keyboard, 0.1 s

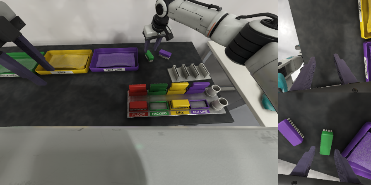R 71 392 545, -11 94 32, -95 0 -33, 52. L -311 245 210, 0 100 0, -1 0 100, 50. Base. Head 0 60. Camera 467, 0 87 50, 100 0 0

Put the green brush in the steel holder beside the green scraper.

R> f6
